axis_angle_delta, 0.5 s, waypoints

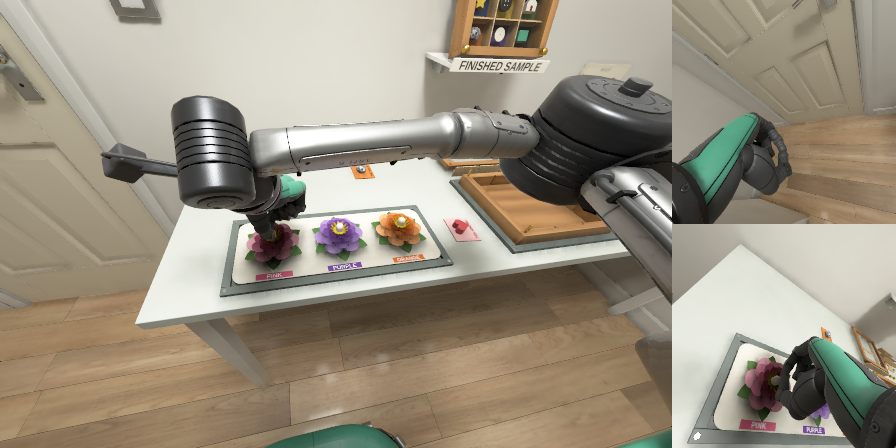R 481 25 877, 0 -1 -100, 97 -26 0, 0, tips 18 41 106, 20 51 108, 6 43 73, -10 40 65, -21 39 58. L 400 699 973, 1 -1 -100, -86 -51 0, 0, tips 17 -42 106, 19 -54 108, 7 -43 69, -10 -41 61, -21 -40 55. Base. Head -11 30. Camera 211 -17 1163, 68 -16 -72, -18 -98 5

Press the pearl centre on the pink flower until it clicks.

right position: -0.1 -3.7 5.1; gripper: 2.2; thumb: -0.1 -2.0 0.1; index: -0.3 2.3 0.0; middle: 0.0 0.0 0.1; ring: 0.0 0.0 0.1; little: 0.0 0.0 0.1
left position: 0.0 0.0 0.0; gripper: 2.2; thumb: 0.0 2.1 0.0; index: -0.2 -2.1 0.0; middle: 0.0 0.1 0.4; ring: 0.0 0.1 0.4; little: 0.0 0.2 0.3
base: 0.0 0.0 0.0
